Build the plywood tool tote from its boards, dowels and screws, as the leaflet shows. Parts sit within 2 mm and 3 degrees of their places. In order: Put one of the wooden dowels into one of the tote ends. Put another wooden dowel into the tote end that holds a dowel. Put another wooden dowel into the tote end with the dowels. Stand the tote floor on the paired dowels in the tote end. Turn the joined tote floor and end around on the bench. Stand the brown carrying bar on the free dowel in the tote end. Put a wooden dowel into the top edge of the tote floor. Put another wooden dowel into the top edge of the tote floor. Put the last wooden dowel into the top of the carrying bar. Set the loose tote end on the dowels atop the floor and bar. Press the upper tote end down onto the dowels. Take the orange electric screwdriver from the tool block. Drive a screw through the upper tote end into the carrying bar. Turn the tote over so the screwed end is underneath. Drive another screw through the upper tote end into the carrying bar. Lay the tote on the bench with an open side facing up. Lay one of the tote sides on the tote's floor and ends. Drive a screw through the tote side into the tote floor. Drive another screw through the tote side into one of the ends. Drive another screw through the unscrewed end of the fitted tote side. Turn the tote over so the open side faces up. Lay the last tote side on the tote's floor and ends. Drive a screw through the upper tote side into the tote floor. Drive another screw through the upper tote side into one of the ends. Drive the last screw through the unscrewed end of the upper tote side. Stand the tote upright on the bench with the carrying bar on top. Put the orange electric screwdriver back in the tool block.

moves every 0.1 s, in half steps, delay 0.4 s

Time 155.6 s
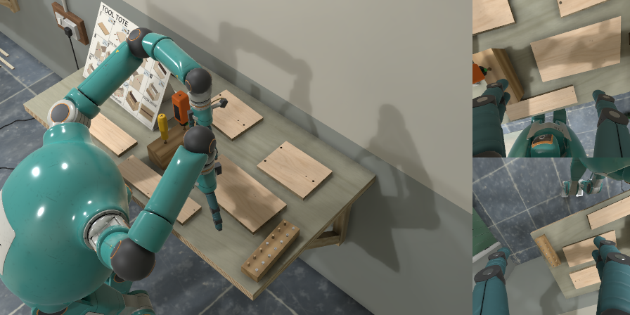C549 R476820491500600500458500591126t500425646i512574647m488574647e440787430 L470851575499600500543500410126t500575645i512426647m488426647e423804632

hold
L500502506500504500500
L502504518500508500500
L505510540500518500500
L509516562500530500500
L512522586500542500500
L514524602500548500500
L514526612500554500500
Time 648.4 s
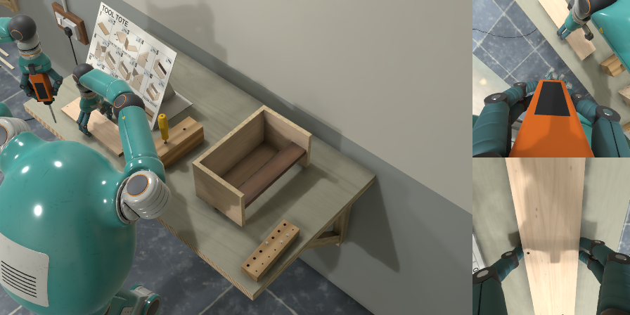C549 R371897639500600500430500428083t500448646i512548646m488548647e416823581 L352818595500600498600500504035t500526644i512474646m488474646e283786609

R500480500
R500466500
R506454500500496500500
R514442498500492500500
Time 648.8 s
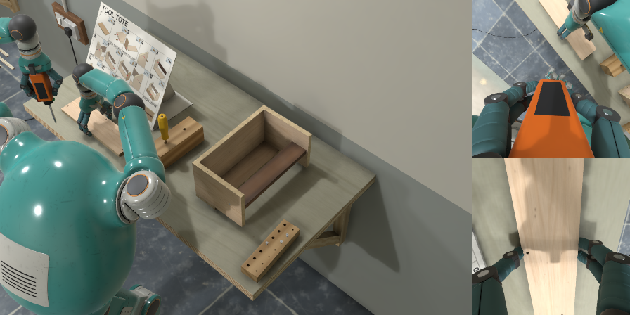C549 R371897639500600500430500428079t500450646i512546646m488546647e416823581 L352818595500600498600500504035t500526644i512474646m488474646e283786609

R528436493500486500500
R542434489500478500500
R558436485500470500500
R572434483500464500500
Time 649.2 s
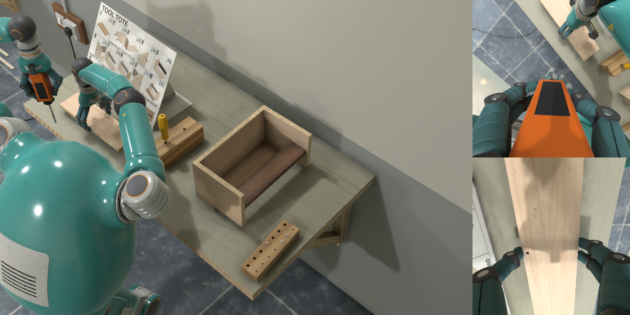C549 R373888639500600500432500426079t500450646i512546646m488546647e418817581 L352818595500600498600500504035t500526644i512474646m488474646e283786609

R578434482498462500500
R578434482498462500500
R578432480500460500500
R578434480500460500500
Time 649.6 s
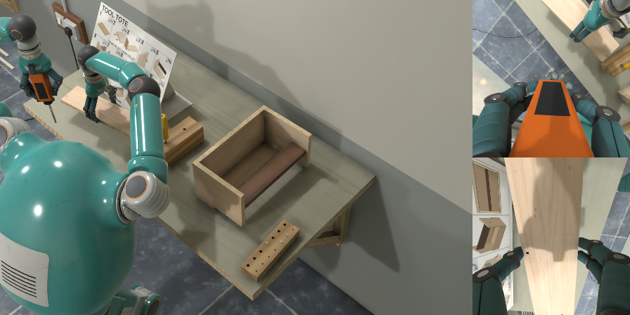C549 R384874636500600501449501414079t500450646i512546646m488546647e434804581 L352818595500600498600500504035t500526644i512474646m488474646e283786609

R578434482500460500500
R578434482498460498500
R578434480498460498500e557468467
R578436480500460500500e555468465
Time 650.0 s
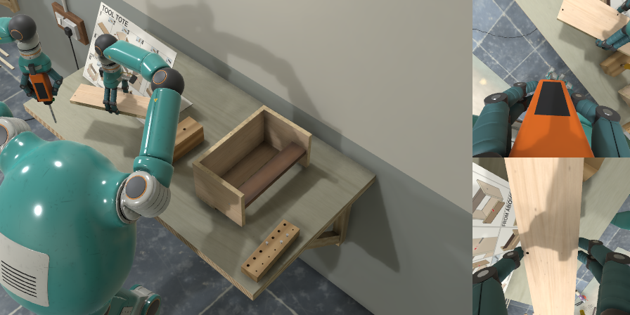C549 R401860631500600501476501403079t500450646i512546646m488546647e451796576 L352818595500600498600500504035t500526644i512474646m488474646e283786609

R578434482500460500500
R578434482500460500500
R572438483500464500500
R562446485500468498500
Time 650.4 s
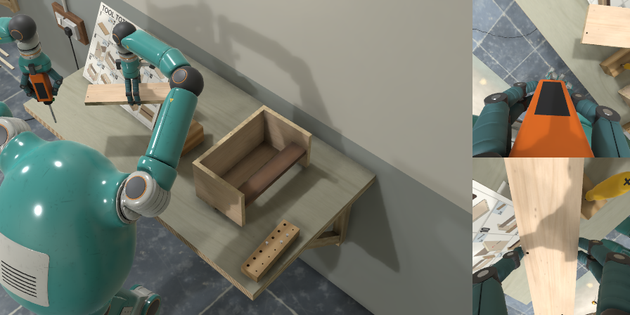C549 R418846627500600500506500400079t500450646i512546646m488546647e464789569 L352818595500600498600500504035t500526644i512474646m488474646e283786609

R548458487498474498500
R530472491498484500500
R516486496500492500500
R506494500
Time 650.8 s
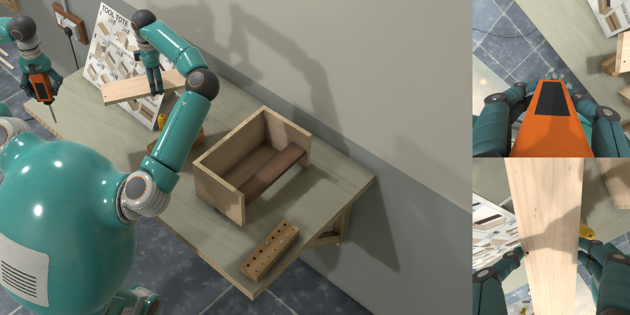C549 R433834623500600500533500406079t500450646i512546646m488546647e474785562 L352818595500600498600500504035t500526644i512474646m488474646e283786609

hold
R500498500
hold
B500499499
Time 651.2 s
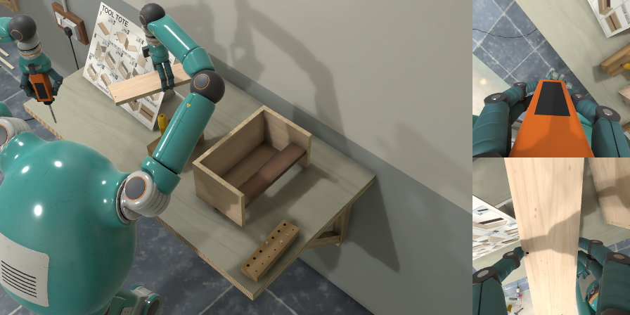C549 R438830622500600500541500409079t500450646i512546646m488546647e476785560 L352818595500600498600500504035t500526644i512474646m488474646e283786609

B500495496
B499490492
B498484488
B498478483
B498474479
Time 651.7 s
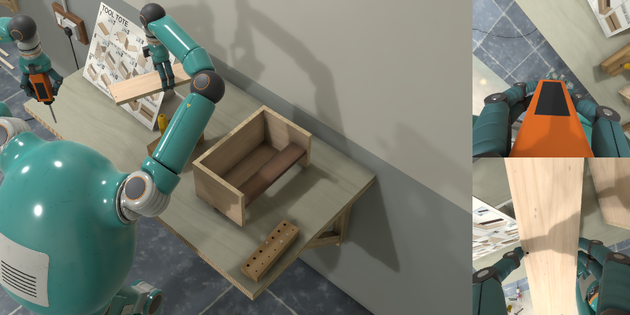C549 R439830622500600500540500408079t500450646i512546646m488546647e477785559 L353818595500600498600500503035t500526644i512474646m488474646e284786609

B497471477
B496468475
B496465473
B496463471
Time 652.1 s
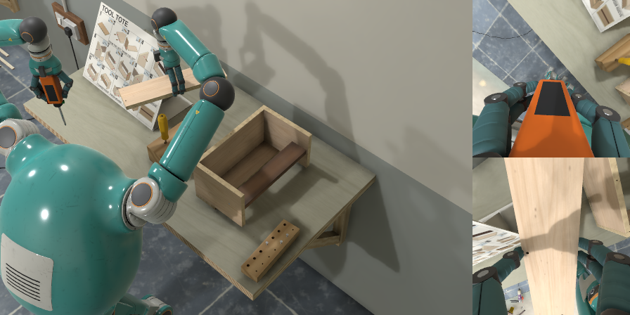C549 R451830613500600500535500406079t500450646i512546646m488546647e486785550 L364818591500600498600500498035t500526644i512474646m488474646e296786608

B496463471
B496464471
B497465472
B497467474
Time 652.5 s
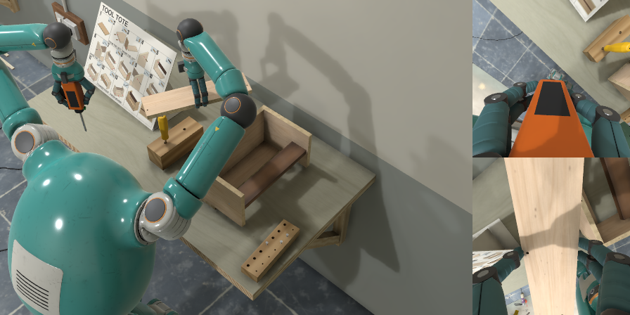C549 R471830599500600500528500404079t500450646i512546646m488546647e501785532 L383818583500600498600500490035t500526644i512474646m488474646e316786606

B497471477
B497474479
B498478482
B498483486
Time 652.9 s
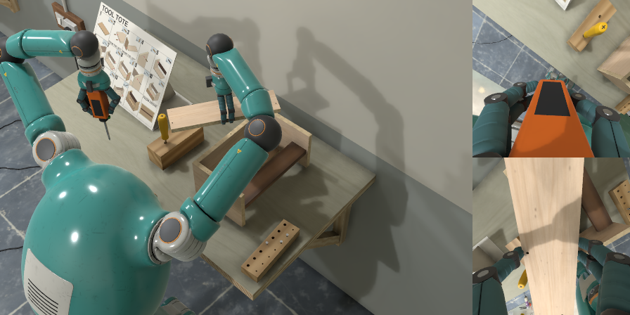C549 R491830582500600500520500402079t500450646i512546646m488546647e515785513 L401818574499600498598500482035t500526644i512474646m488474646e337786602

B499488491
B499494495
hold
hold
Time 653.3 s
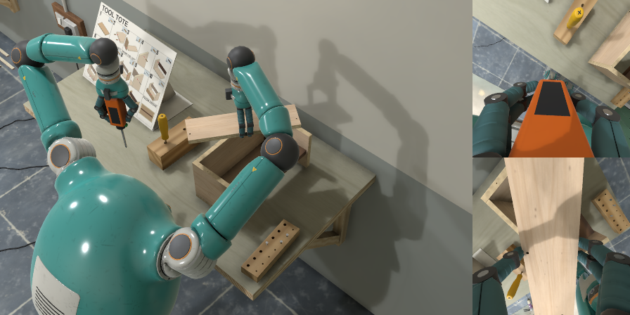C549 R503830569500600500514500401079t500450646i512546646m488546647e523785500 L413818567499600498597500477035t500526644i512474646m488474646e350786598

hold
hold
hold
R498502504500494500500
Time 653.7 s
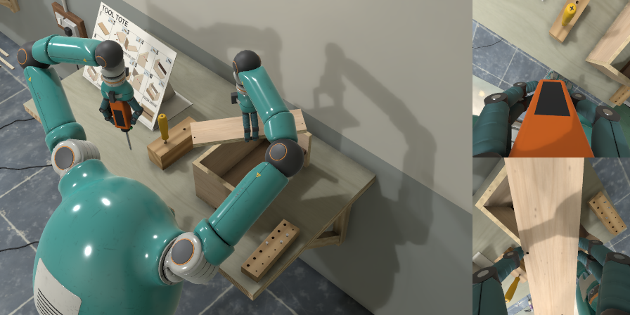C549 R504830568500600500513500401079t500450646i512546646m488546647e524785497 L414818566499600498597500476035t500526644i512474646m488474646e352786598

R492506510500488500500
R488514520500476500500
R485522528500464500500
R479530536500452500500
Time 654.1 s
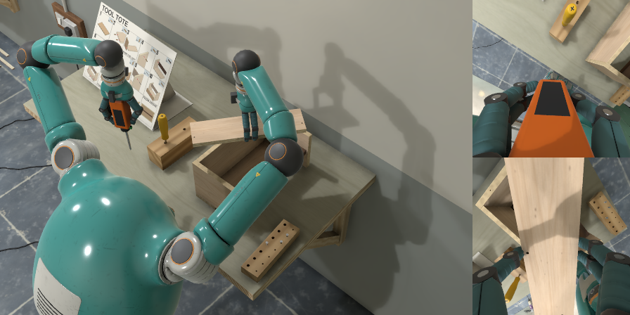C549 R504830568500600500515500401079t500450646i512546646m488546647e524785498 L414818566499600498597500476035t500526644i512474646m488474646e352786598

R475534543500446500500
R475536543500446500500
R479540536500452500500
R483540528502462500500
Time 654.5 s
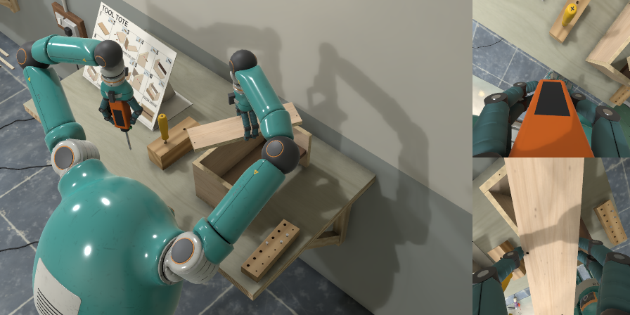C549 R501835574500600500539500408079t500450646i512546646m488546647e521789504 L414818566499600498597500476035t500526644i512474646m488474646e352786598

R488542518502474502500
R494538510
R498532502500496500500
R500522500
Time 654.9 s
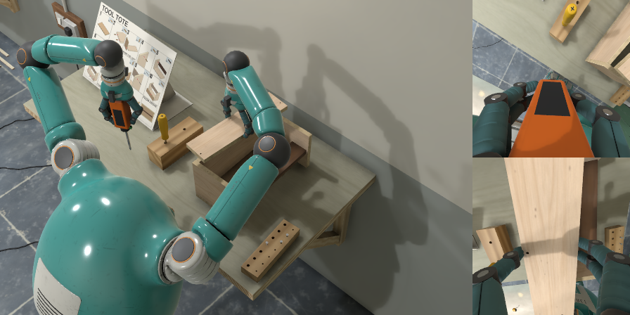C549 R496844582500600500569500427079t500450646i512546646m488546647e517795511 L414818566499600498597500476035t500526644i512474646m488474646e352786598

R500512500
R500504500
R500500498
hold
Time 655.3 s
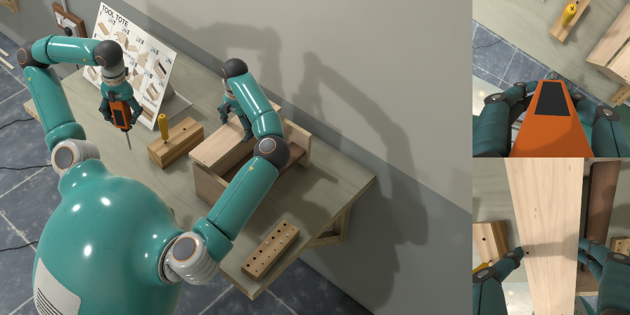C549 R496851583500600500573500432079t500450646i512546646m488546647e518799513 L414818566499600498597500476035t500526644i512474646m488474646e352786597

hold
hold
R502500500
R504504500
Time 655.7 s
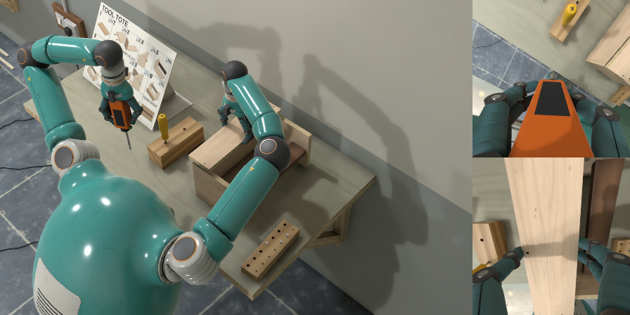C549 R496852583500600500573500432079t500450646i512546646m488546647e518799512 L414818566499600498597500476035t500526644i512474646m488474646e352786598

R506510500
R506514498
R506514498
R504514498498502500500
R502510498
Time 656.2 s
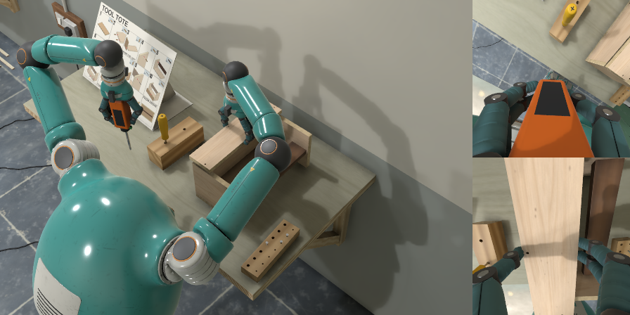C549 R496853583500600500573500432079t500450646i512546646m488546647e518800512 L414818566499600498597500476035t500526644i512474646m488474646e352786598

R500506500500500500500
hold
hold
R500502500t500518499i500485499m500486499
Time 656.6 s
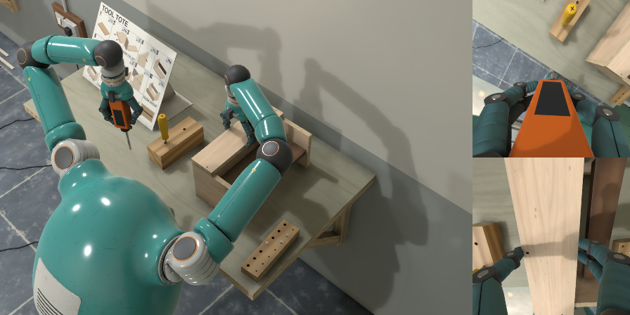C549 R497856583500600499572499431079t500450646i512546646m488546647e519802512 L414818566499600498597500476035t500526644i512474646m488474646e352786598

Rt500506500i500495500m500495500
Rt500499500i500501500m500501500
Rt500498500i500502500m500502500
Rt500497500i500503500m500503500
Rt500497500i500504500m500504500
Rt500493500i500509500m500509500
Rt500495500
hold
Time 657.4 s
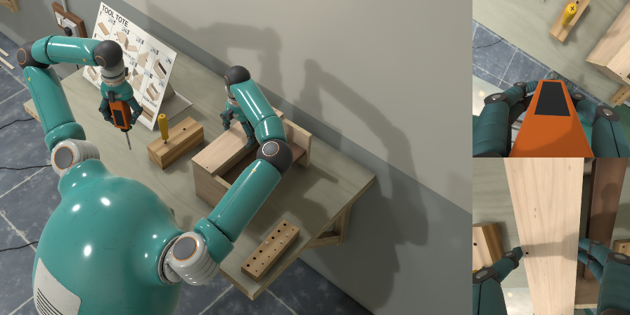C549 R497857583500600500572500431084t500447645i512548646m488548647e519802512 L414818566499600498597500476035t500526644i512474646m488474646e352786598

hold
hold
hold
hold
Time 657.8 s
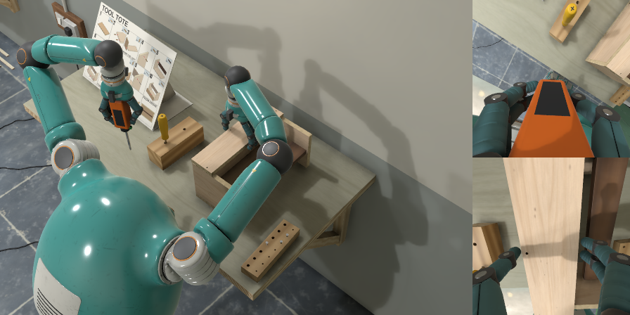C549 R497857583500600500572500431098t500441646i512556647m488556647e519802512 L414818566499600498597500476035t500526644i512474646m488474646e352786598

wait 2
R500496498
R500492498
R500484500
R500478500
R498474500
R500476500
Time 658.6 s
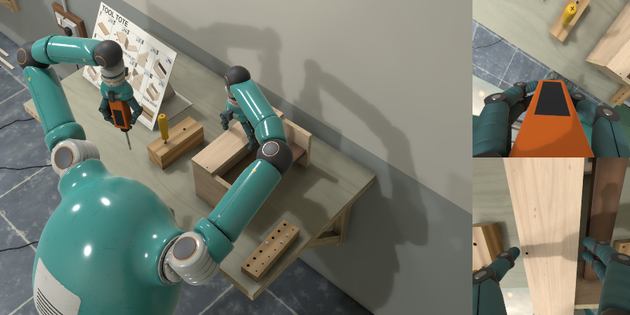C549 R497856583500600500572500431099t500441646i512557646m488557647e519801512 L414818566499600498597500476035t500526644i512474646m488474646e352786598

R500482500
R500488500
hold
hold
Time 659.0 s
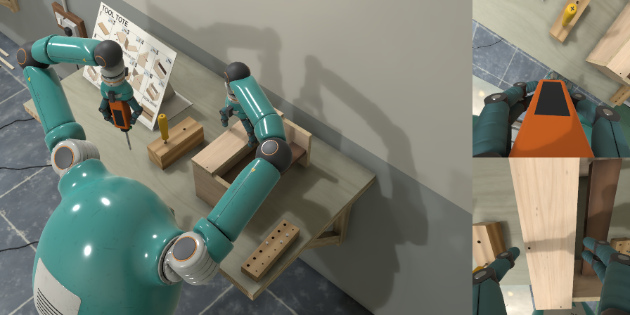C549 R497852583500600500572500431099t500441646i512557646m488557647e518799512 L414818566499600498597500476035t500526644i512474646m488474646e352786598

hold
hold
R504502496504500504500t500506500i500495500m500496500
R508502492510500510500t500513500i500488500m500488500
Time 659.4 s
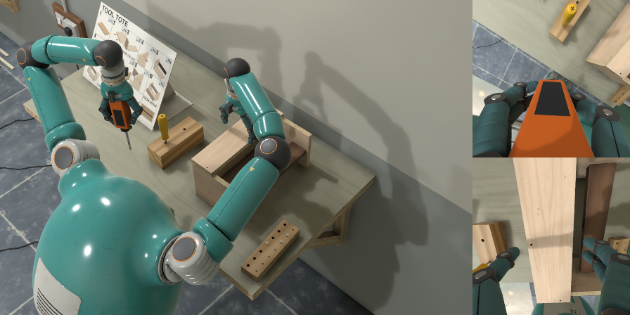C549 R497849583500600500572500431099t500441646i512557646m488557647e518798512 L414818566499600498597500476035t500526644i512474646m488474646e352786598

R518504484520500522500i500488500m500488500
R526508477529500531500t500508500i500488500m500488500e580524424
R531512471535500541500t500504500i500488500m500488500e592542400
R533512469541500545500t500504500i500488500m500488500
R535514467543498547500t500506500i500488500m500488500
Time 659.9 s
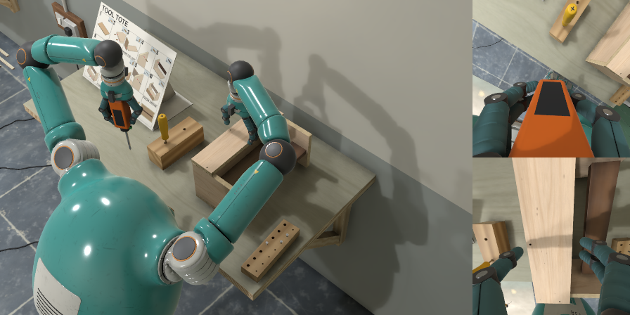C549 R499850581492599508572511432079t500451646i512548646m488548647e525800506 L414818566499600498597500476035t500526644i512474646m488474646e352786597

R535516467543498549500t500507500i500495500m500495500
R535516469543500549500t500511500i500495500m500495500
R533516471543500547500t500511500i500496500m500496500
R533518471543500547500t500504499i500494499m500494499
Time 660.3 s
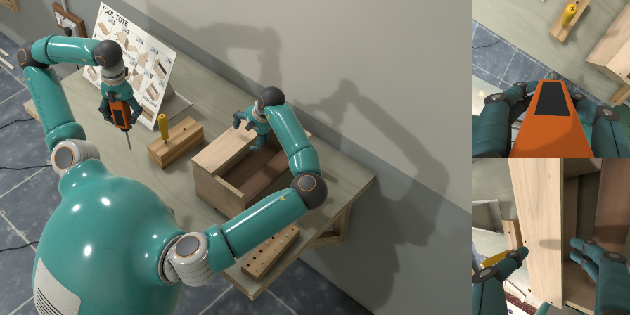C549 R505853576463586535563551441060t500457646i512534647m488534647e543812483 L414818566500600498597500476035t500526644i512474646m488474646e352786598

R533518471543500549500t500503500i500498500m500498500
R533518471543500547500t500505499i500497499m500497499
R529520475541500545500t500514497i500492498m500492498
R518518486535500539500t500502500i500499500m500498500e474596479
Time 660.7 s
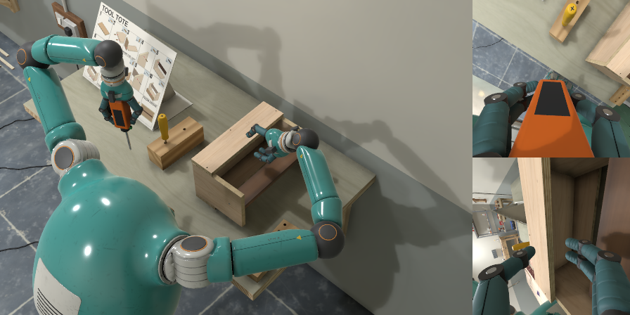C549 R511856569438553558539585464044t500468645i512528646m488529647e550832462 L414818566499600498597500476035t500526644i512474646m488474646e352786598

R502514498527498529500t500497501i500503501m500503501
R486506510516498518500
R478504518508500510500
R480502518
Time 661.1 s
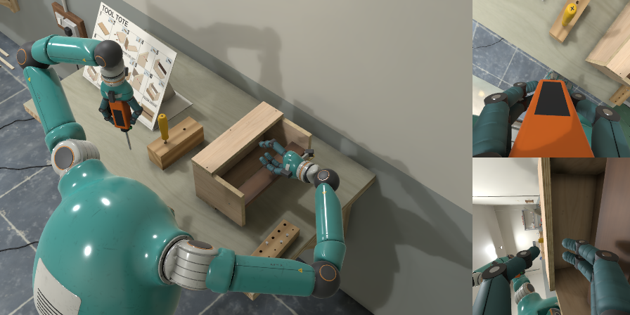C549 R517858565428512568509599491030t500476644i512523645m488523645e546855452 L414818566499600498597500476035t500526644i512474646m488474646e352786598

R486502512
hold
R498500502
hold
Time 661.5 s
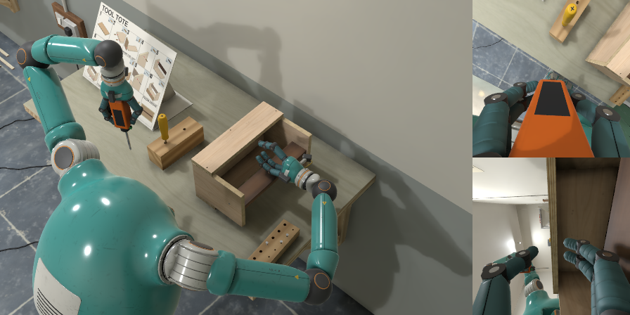C549 R513859568427500569500600500040t500471645i512528646m488528647e543863454 L414818566499600498597500476035t500526644i512474646m488474646e352786598

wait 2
R498500502
R492502504
R486504510
R480506514
R472506521502498500500
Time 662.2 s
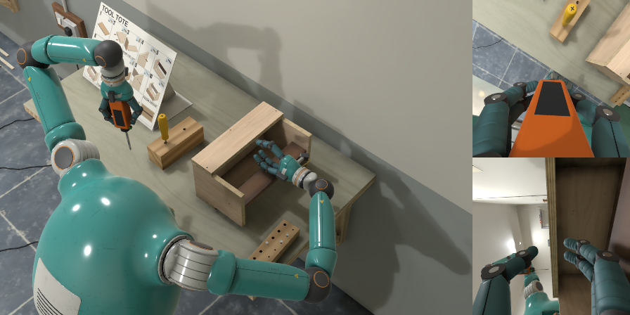C549 R513859569427500569500600500040t500471645i512528646m488528647e543863455 L414818566499600498597500476035t500526644i512474646m488474646e352786597

R469506525
R467502529
R467502529
R469502527
